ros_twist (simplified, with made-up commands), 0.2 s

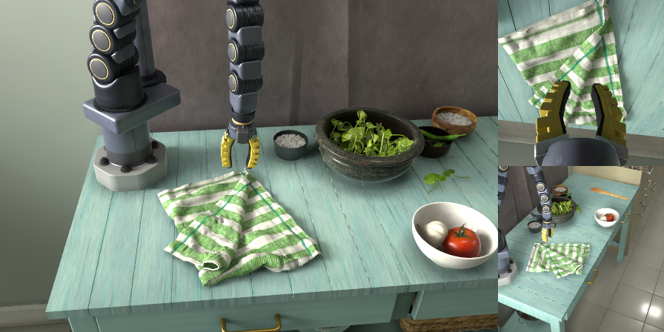R 267 73 111, -6 -4 -100, 73 68 -7, 29. Camera 792 -528 669, -52 62 -58, 77 64 0

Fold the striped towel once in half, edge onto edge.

twist: {linear: {x: 0.016, y: -0.253, z: 0.002}, angular: {x: 0.12, y: -0.05, z: -0.97}}
gripper: {position: 0.027}
